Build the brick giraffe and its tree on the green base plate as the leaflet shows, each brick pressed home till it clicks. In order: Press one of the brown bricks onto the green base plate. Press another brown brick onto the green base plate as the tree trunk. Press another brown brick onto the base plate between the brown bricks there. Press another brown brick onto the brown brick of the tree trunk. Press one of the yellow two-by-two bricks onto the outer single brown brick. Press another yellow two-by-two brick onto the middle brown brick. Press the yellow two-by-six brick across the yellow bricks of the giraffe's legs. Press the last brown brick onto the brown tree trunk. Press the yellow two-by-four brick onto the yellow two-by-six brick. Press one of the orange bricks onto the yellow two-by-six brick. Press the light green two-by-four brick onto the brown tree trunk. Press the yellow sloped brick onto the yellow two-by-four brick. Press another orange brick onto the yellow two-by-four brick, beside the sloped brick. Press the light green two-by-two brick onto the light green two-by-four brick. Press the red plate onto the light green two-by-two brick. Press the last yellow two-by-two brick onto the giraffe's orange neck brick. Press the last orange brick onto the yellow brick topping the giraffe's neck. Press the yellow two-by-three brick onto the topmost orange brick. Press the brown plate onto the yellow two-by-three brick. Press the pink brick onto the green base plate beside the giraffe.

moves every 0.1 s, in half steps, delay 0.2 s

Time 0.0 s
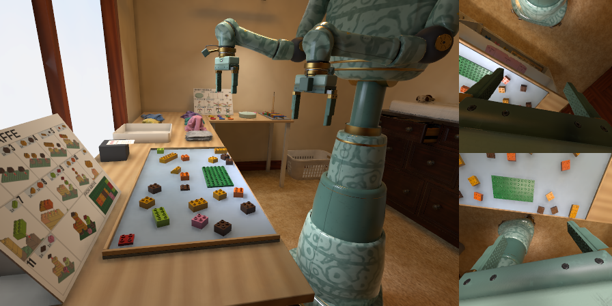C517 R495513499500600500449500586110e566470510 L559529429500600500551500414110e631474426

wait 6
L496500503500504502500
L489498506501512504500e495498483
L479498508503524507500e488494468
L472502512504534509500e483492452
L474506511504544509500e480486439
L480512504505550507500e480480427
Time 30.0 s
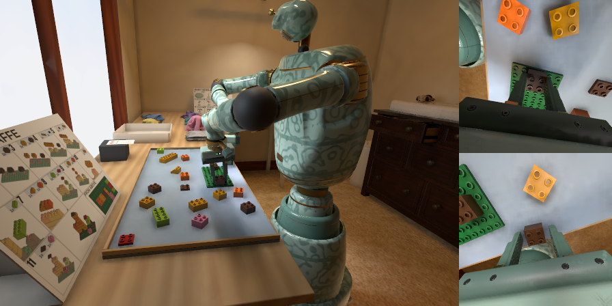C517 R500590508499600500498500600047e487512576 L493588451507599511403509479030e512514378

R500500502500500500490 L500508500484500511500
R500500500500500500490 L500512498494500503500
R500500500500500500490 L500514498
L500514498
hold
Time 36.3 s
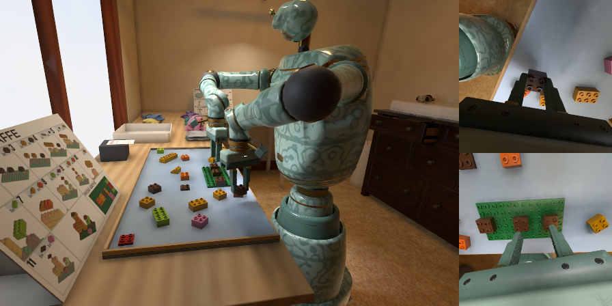C517 R486575482498600499457500591048e478503552 L507581423505600498409504458030e527504360

R489514590500466500500 L457488584497518494500
R488514588500466500500 L458490579497518494500
R488516586502468500500 L461494575497518494500
R491522569502474500500 L469506561499514496500
R493524550502480500500 L480516543499510496500
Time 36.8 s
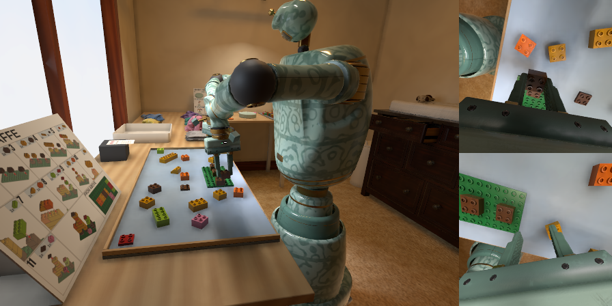C517 R482579507499600499431500572048e487506577 L495579446511599493404509474030e508502383

R499516525 L490514520
hold
R502500500500500500500
hold
hold
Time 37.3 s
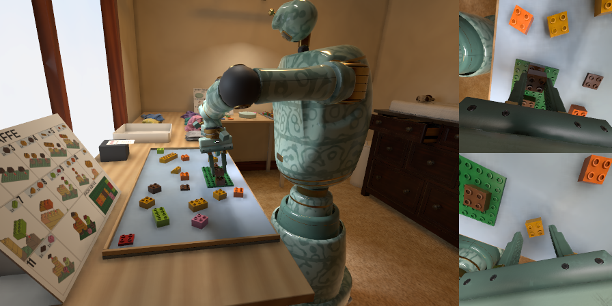C517 R482583514499600500424499566048e491508583 L492581451513599492403511478030e505504390

R500514500500498500500 L500508500
R500528500 L502514500
R500532500 L504510497
R502524500 L506502497
R502514500 L507500497
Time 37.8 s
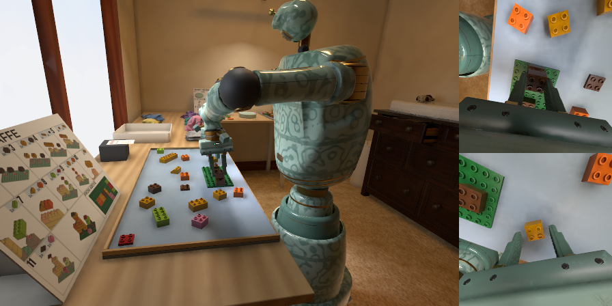C517 R481587514499600500424500565048e491510583 L492583451513599492403511478030e505505390

R502508500500500502460 L507502497503500504500
R500502500500500500460 L504504497509500515500
R502500500500500500460 L502506498515500524500
R502498500500500500490 L500508500511500516500
R502500500500500500490 L500512500
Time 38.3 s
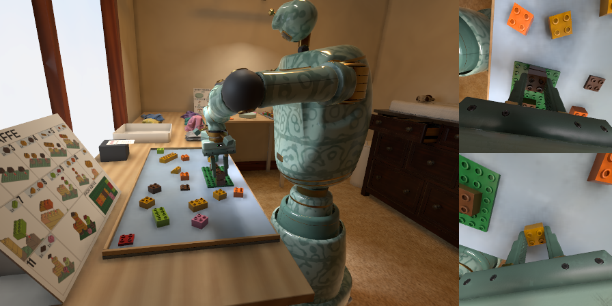C517 R481590514499600500424499565030e491513582 L493584451502600499402502479030e508507384

R498500500500500500490 L500516500500500500500
L500514500
L500514500
hold
hold
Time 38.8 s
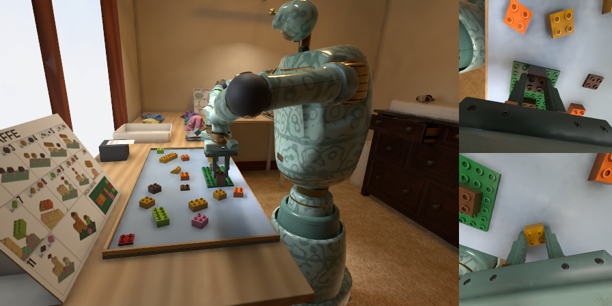C517 R482590514499600500424499565030e491513582 L493584451500600500402500478030e509508383

hold
hold
L500508500
L500502500500500500518
L500500500
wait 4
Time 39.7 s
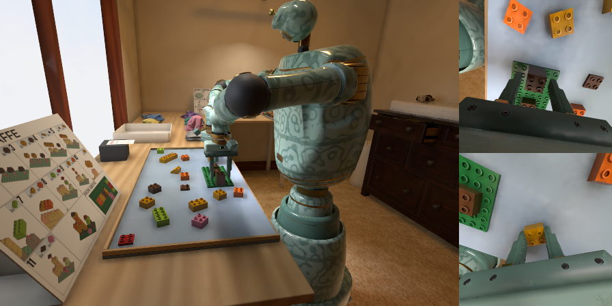C517 R481590514499600500424499565030e491513582 L493585451500600500402500478048e509508383

R502482489498488500500 L497470496500506500500
R502468477496476501500 L492442491500510500500
R502470469496468499500 L477440474500518500500
R503478465495466497500 L458458453500524500500
R503484461493464497500 L442484442500526500500
R503484461494464499500 L433508438498526500500
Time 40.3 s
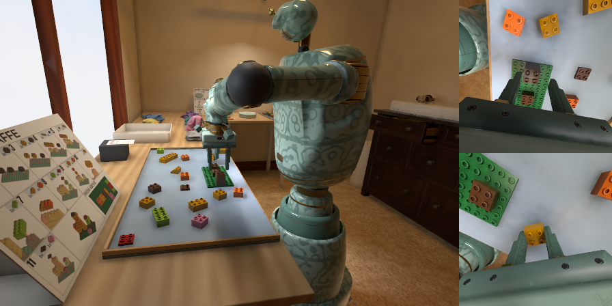C517 R482585508500600497413501549030e488511579 L489574447500600501401500489048e511501378

R503486461493464497500 L430518442498526500500
R503486463495464497500 L426516443500526500500
R503486463495464497500 L422514446500526502500
R503486461495464497500 L420514446498526502500
R503486463495464497500 L419512448498528502500
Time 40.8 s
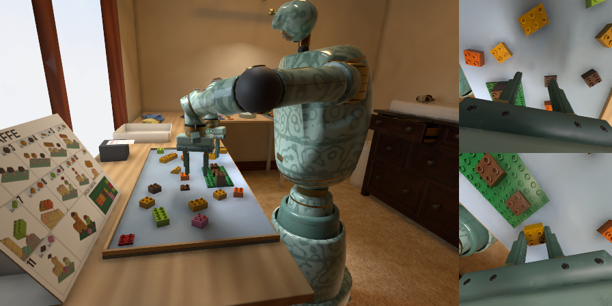C517 R482581498504600493402505517030e484511571 L470576430501600500401501514048e514507375

R505490462495466497500 L419512448500528502500
R504504467495468495500 L423514452500526502500
R505514473497472496500 L428516455498524502500
R503510485498484498500 L440520465498518502500
R501502496 L456520474498514502500
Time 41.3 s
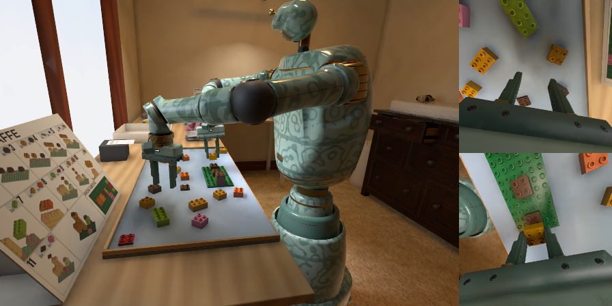C517 R483580488511599492402510483030e481513563 L448580416501600501408501538048e510513382

L477514486
R500500500500500500500
hold
hold
hold
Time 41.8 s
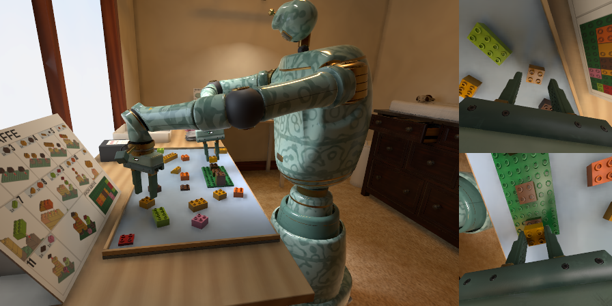C517 R483580486512599492403510479030e481514562 L441584411501600500411501546048e507515387

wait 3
L502498502
hold
L500498500
L500498500
R502502500 L502506502
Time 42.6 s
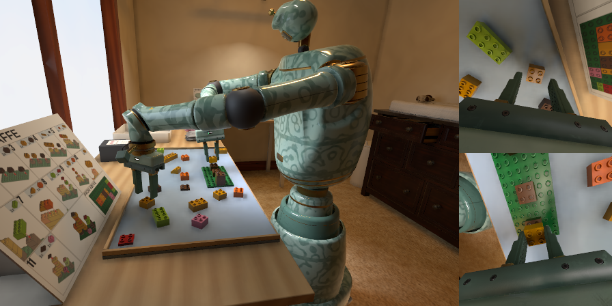C517 R483580486512599492403510479030e481514562 L441584411501600500411501546048e507515387

R502510500 L502522502
R504512499 L502530500500502500500
R506506497 L502528500
R507502497 L502520500
R507500497 L502512500
R506502497503500507500 L500504502500500500460
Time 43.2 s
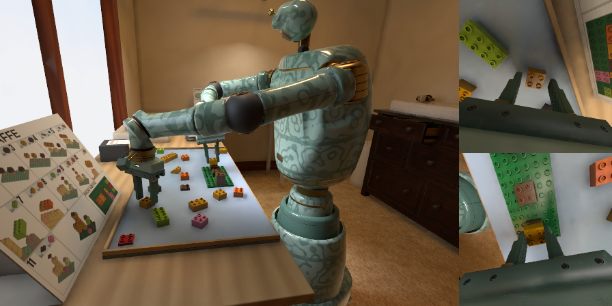C517 R484582486512599492403510479030e481515562 L441590412501600500412501547048e508519389

R502504500512500520500 L500500502500500500460
R500506500514500522500 L500498500500500500460
R500510502509500513500 L502498498500500500490
R498512502 L500498500500500500490
R498516502 L500500502500500500490
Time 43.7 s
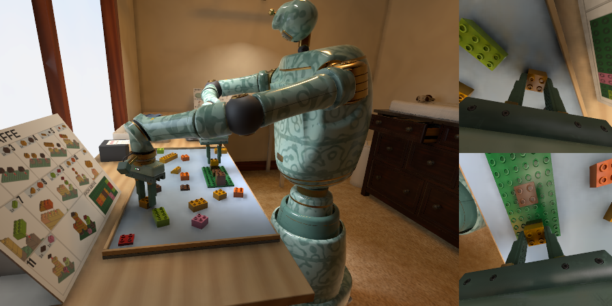C517 R485583485499600499402499479030e480513556 L441591412501600500412501547030e508519389

R498514502
L500500500
hold
hold
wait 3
L498500500
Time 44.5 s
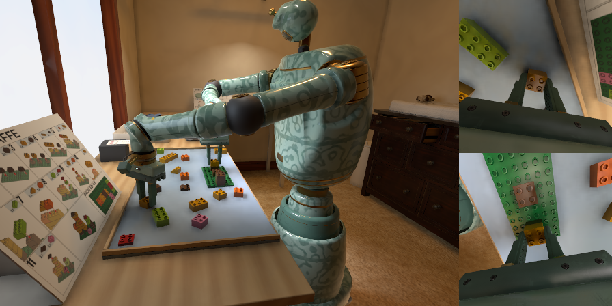C517 R485584485499600499402499479030e480513556 L441591412501600500412501547030e508519389

L498500498
hold
L498500500
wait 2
R498508502
R500502502500500500518
R500500502
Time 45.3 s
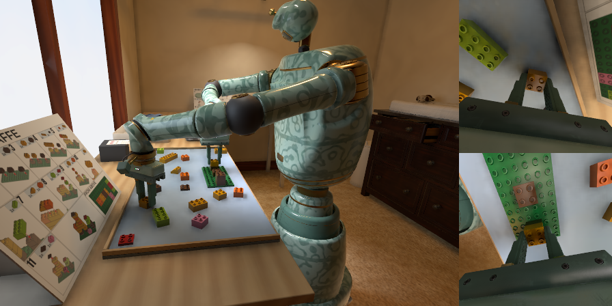C517 R485584485499600499402499479030e480513556 L441591412501600500412501547030e507519390

hold
hold
hold
hold
R495468505500504500500 L518484519500494500500
R485442515500512500500 L534470540500486498500
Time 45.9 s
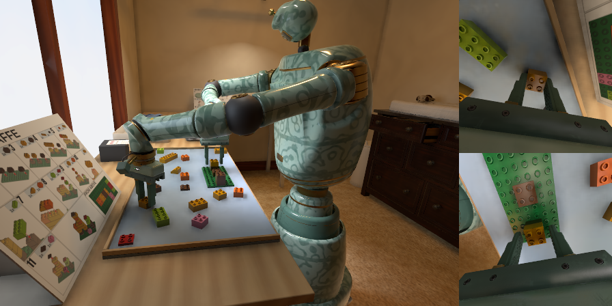C517 R484584486499600499402499479048e480513557 L441591412501600500412501547030e507519389

R464454537500518500500 L549470556501480496500
R442482558500524500500 L560478568503476495500e504478481
R425500563500528498500 L563482575503474493500
R417508555502528500500 L563484575503472493500
R413510547502528500500 L565486575505472493500
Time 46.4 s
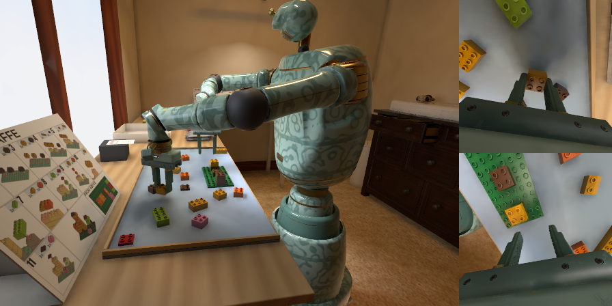C517 R474575495499600499400499495048e481507565 L452585425502600501405502532030e509515384

R409510544500528502500 L565488575505474493500
R408508540500528502500 L563486575505474495500
R408508538500526502500 L564486577505474495500
R409510536500526502500 L564486577505474495500
R415514533500526502500 L564486577505474495500
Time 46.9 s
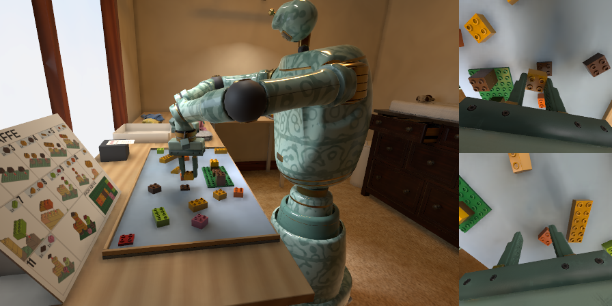C517 R447578509500600500403500524048e484508570 L471581448506600506400506505030e507511385

R430518528500520502500 L561490574505474495500
R449520520500514502500 L556496569505476495500
R471512510500508502500 L546506556504482497500
L534514540502486498500
L518510521
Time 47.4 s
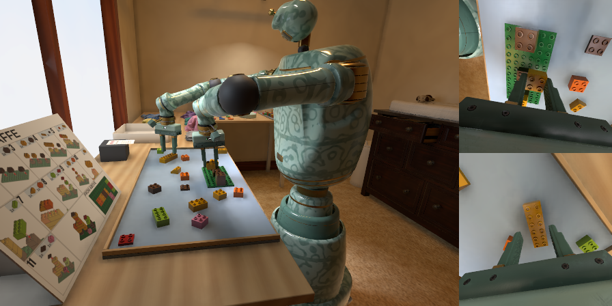C517 R430582516500600500408500540048e482511565 L486580467507599511402509482030e504509393

L507502507502498500500
L502500500
hold
hold
hold
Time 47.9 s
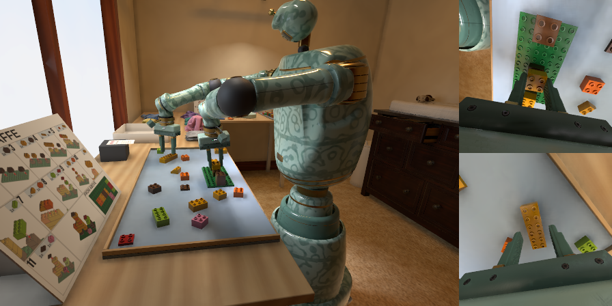C517 R430582516499600500408499540048e482511565 L488581469508599513403510479030e504510394

R502516500 L500506502
R502530500 L502512502
R502532500 L503510504
R502524500 L503504506
R502514500 L505502505
R500506500500500500460 L505502505498500502500
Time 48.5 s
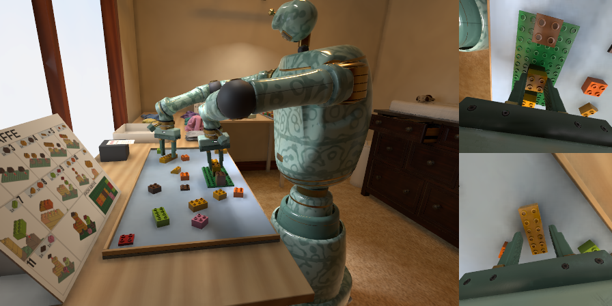C517 R430588516499600500408499540048e482515564 L489583470508599513403510479030e504512395

R500502500500500500460 L503502504485500509500
R500500502500500500460 L502504500476500515500
R500498502500500500490 L500508500482500512500
R502498500500500500490 L500512498
R502500498500500500490 L500514498
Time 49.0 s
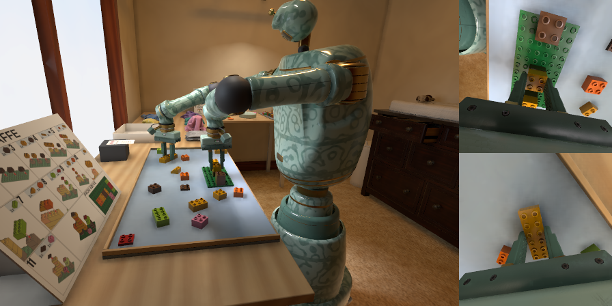C517 R430589516499600500408499540030e482516563 L489584471500600501402500478030e501508402

L500514498
L500514498
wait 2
L500506498
L500502498500500500518
L500500500
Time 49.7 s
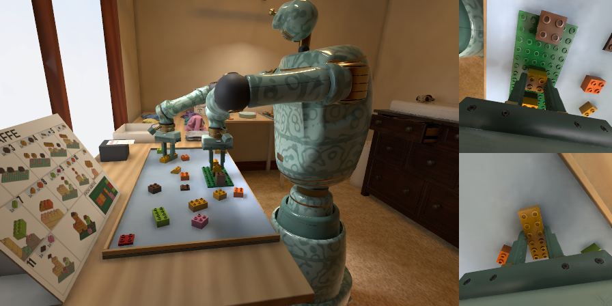C517 R431589516499600500408499540030e482516563 L489584471500600500402500478030e501508402

hold
hold
hold
hold
R517474491500496498500 L499466494500494500500
R534450477500490498500 L491436487500488500500
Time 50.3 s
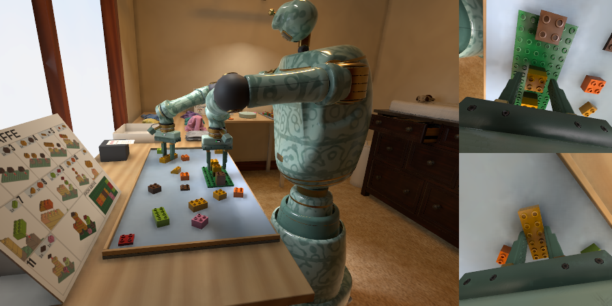C517 R430589516499600500408499540030e482516563 L489585471500600500402500478048e501508402

R558448460497482496500 L475440466500482500500
R576462449497474493500 L456466443500476500500
R583474443498472490500 L436494431500472500500
R586480441498472488500 L424512433500472500500
R588482440498472488500 L417518439500472500500
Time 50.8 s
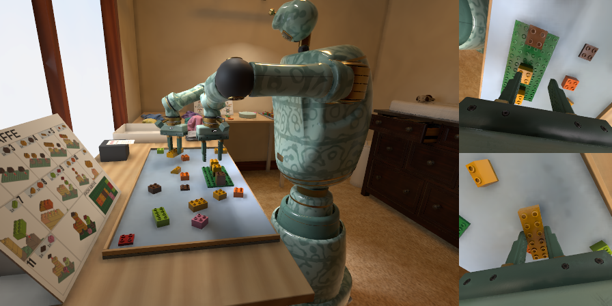C517 R442580508502600498404502528030e482511566 L483574463500600500406500465048e503500396

R588482440498472490500 L414516443498472500500
R588482440498472490500 L412514448498472500500
R587482443498472490500 L409514450500472500500
R585484445500472490500 L412516454500474502500
R582490448500474492500 L416518455498476502500
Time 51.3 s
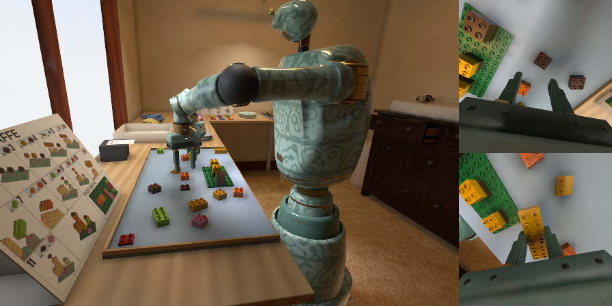C517 R468575490512599499401512499030e480508559 L458578445501600500420500439048e503505393

R567502457501480494500 L432522462498480502500
R549514468499486494500 L450522475498484502500
R525512483499492496500 L473514489
R509502494 L491504498500498502500
hold
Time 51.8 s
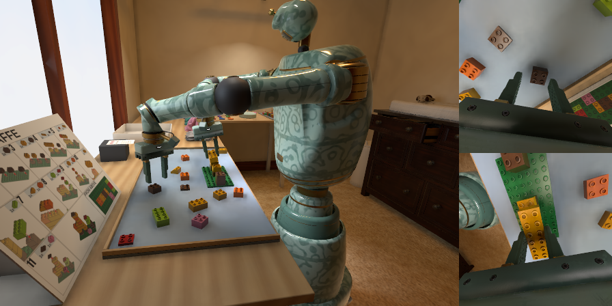C517 R485575478518598502404518480030e478510548 L440583435501600499434500425048e501511402

L500500502
hold
hold
hold
L502498500
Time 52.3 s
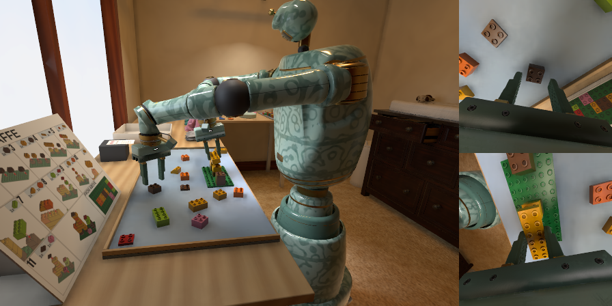C517 R485575478518598502404518480030e478510548 L439584435500600500434500425048e501511402

R500504502 L502506500
R500512500 L502522500
R502512500 L500530502
R506506497 L500528502
R507502497 L502520500
R507502497 L502510500
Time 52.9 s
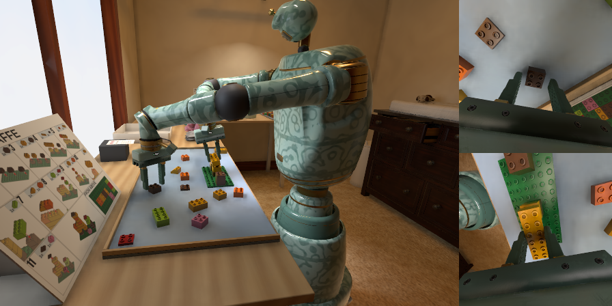C517 R486577478518598503404518480030e478511548 L439589435500600500434500425048e502515404

R506502497497500505500 L500504500500500500460
R506502499497500515500 L500502500500500500460
R504504499496500521500 L502500500500500500460
R502504500496500523500 L502498500
R500506502498500519500
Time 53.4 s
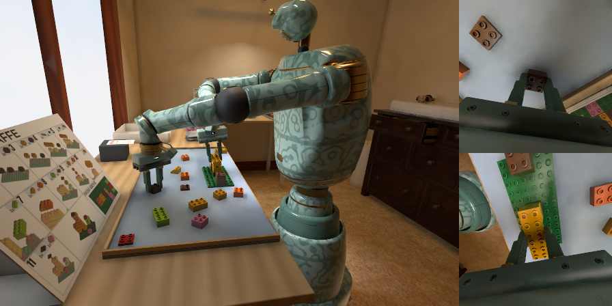C517 R486578478510599501403510479030e478511548 L439591435500600500434500425031e502516405

R500510502
R500516502500500502500
R498522502
R500522502
R500520502
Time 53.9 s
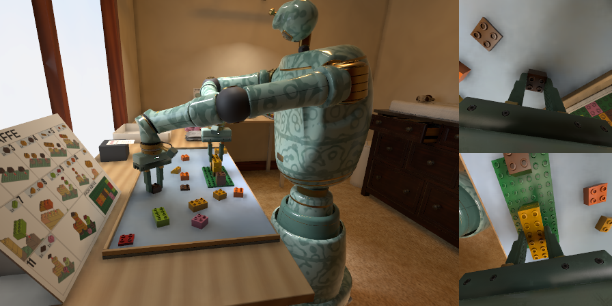C517 R487579478499600500402499479030e478511548 L439591435500600500434500425030e502516405

hold
hold
R500510502
R500502502500500500518
R500500500
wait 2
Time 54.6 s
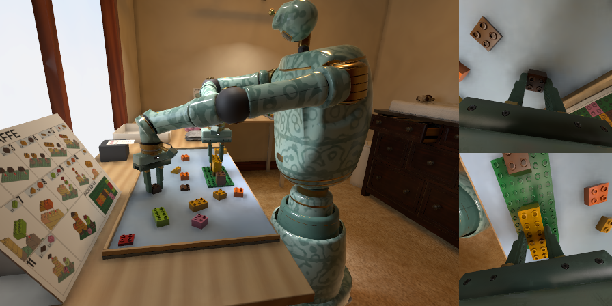C517 R486579478499600500402499479046e478511548 L439591435501600500434500425030e502516405

hold
hold
R502474510500492500500 L526480509498508500500e501474473
R502452522500484500500 L554460516496516501500
R503456538500474500500 L579458521494524499500
R503474548500468500500 L595466527492530500500
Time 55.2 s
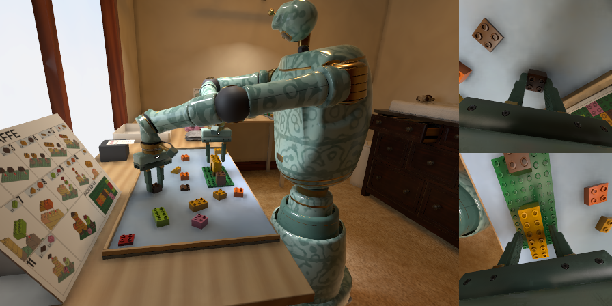C517 R486575479499600499403499475048e478507551 L443588436500600498431499428030e502511399

R501488557502466500500 L600470532492534500500
R503496558502464500500 L600472532494534499500
R503504558500464500500 L601472529494532499500
R503508558500464500500 L601472529492532500500
R503508558502464500500 L600474532492532500500
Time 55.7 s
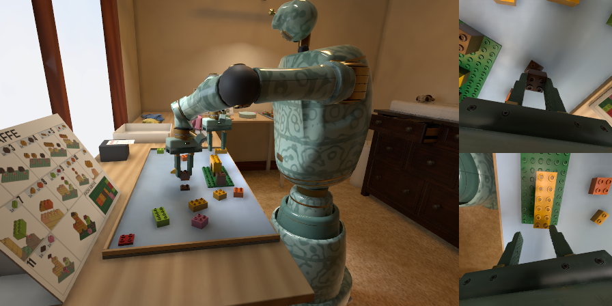C517 R487570493499600499416499446048e482507567 L468579444497600492413493451030e505501388

R503508558502466500500 L595480529492532502500
R503510558500466500500 L578496524494526501500
R503510558500464500500 L558508517496518501500
R501510559500464500500 L532508510498510500500
R503510558500464500500
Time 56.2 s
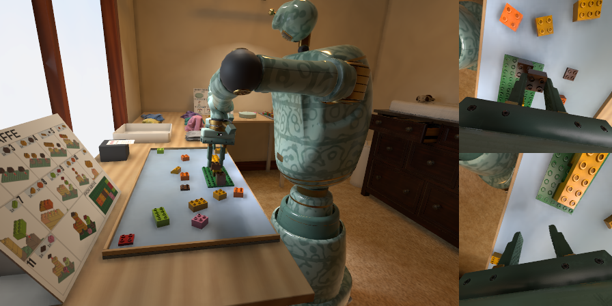C517 R488573510499600499438499421048e491510583 L491575451492599488403489476030e505496390

R503508557500466500500
R503508558502466500500
R503510558502464502500
R503510558500464502500
R503510558500464500500
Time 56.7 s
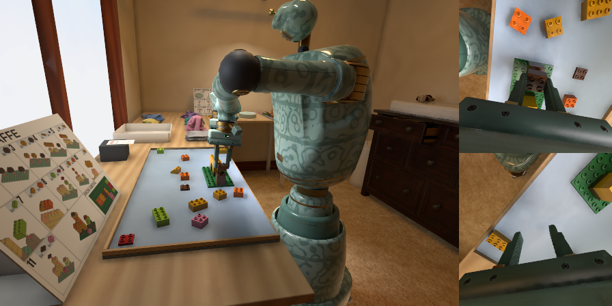C517 R488576526499600500468500405048e504511598 L494576452492599487403489479030e504497391

R503510557500464500500
R503512557500464500500
R501514557500466500500
R502518553500468500500
R502522544502472500500
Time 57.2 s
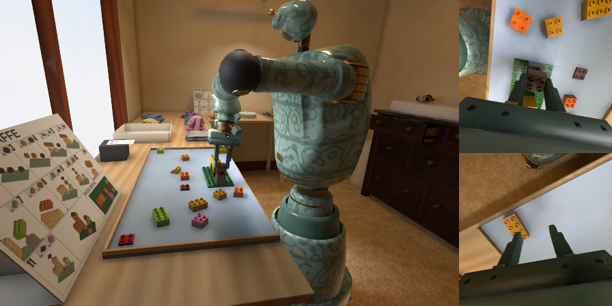C517 R489579542499600499502499400048e519509608 L494576452492599487403489479030e504497391

R503516526502484500500
hold
hold
hold
hold
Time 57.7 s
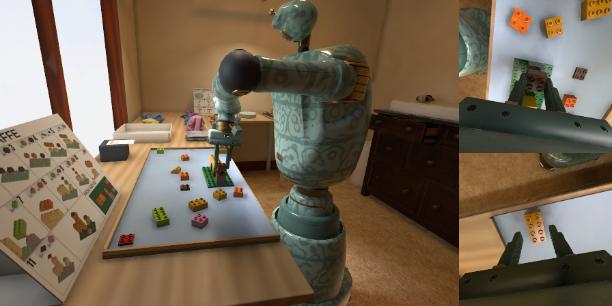C517 R489583550500600500518500402048e523508610 L494576452492599487403489479030e504497391

R500514500 L502508502
R502528500 L502514500
R502530500 L500510498500500498500
R502524500 L497504494
R500516500 L497500494
R500508500500500500460 L499500494502500500500
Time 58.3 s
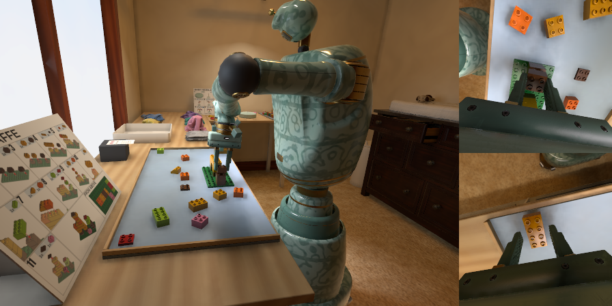C517 R489588550500600500518500402048e522510610 L494578452493599487403490479030e504498391

R500502500500500500460 L499502496513500491500
R502498500500500502463 L500504500524500485500
L502508500519500490500
L502510502507500497500
L502514502
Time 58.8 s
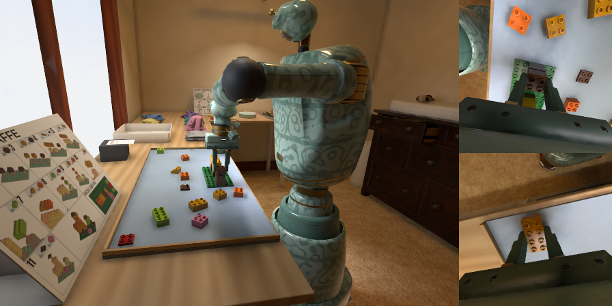C517 R489590549499600501518501402030e522510609 L493579451500600498402499478030e508502383

L502516502
L502514502
R500500500
hold
hold
L502506502
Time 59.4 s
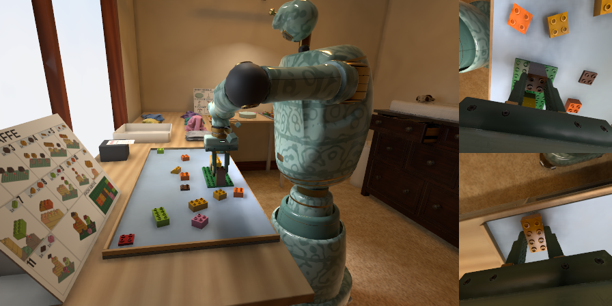C517 R489590550499600500518501402030e522510609 L493580451500600499402500479030e508503383

L502502500500498500518
L502500500
hold
hold
hold
hold
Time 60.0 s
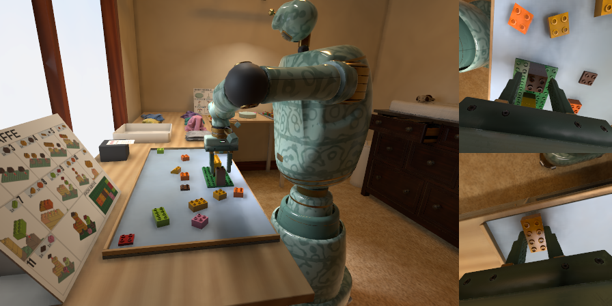C517 R489590550499600500518501402030e522510610 L493580451500600499402500478048e508503383

R499480482500510500500 L498470492
R499460464500522500500 L494446479500498500500
R499456453502530502500 L486458450500494500500
R498462447502534502500 L479486423500490500500
R497468443502534502500 L469506412500490500500
R499468443504534501500e441500460 L461516414500490500500
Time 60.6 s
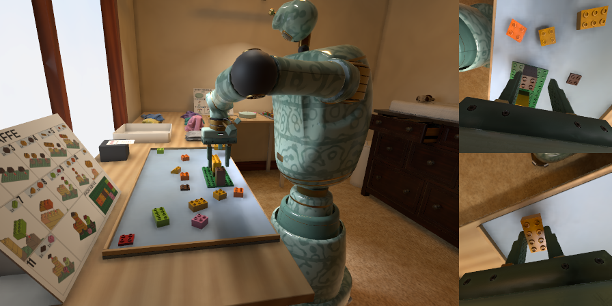C517 R489582540498600501497501400030e515511605 L490572440500600499404500474048e513498374

R500470445504536501500e438492455 L454516417500490500500
R497472443502536502500 L448516420500488500500
R497472442502536500500 L444514423498488500500
R499474441504536499500 L441512426498490500500
R499478441504534501500 L439512426498490500500
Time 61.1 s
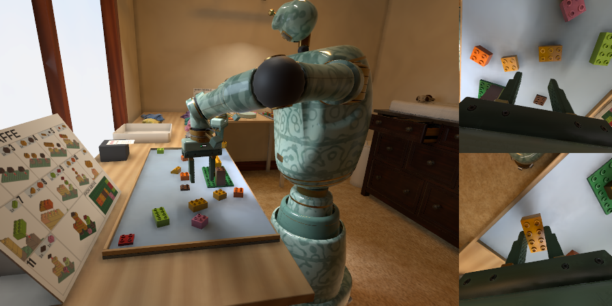C517 R488573524498600505464504407030e498509593 L477576418501600500407501464048e522502364

R499480441502534502500 L437514429500490502500
R498482439502536500500 L438514431500490502500
R500484439502536500500 L443516436498490502500
R500486437502536500500 L453520448498492502500
R500490437502534500500 L467522464
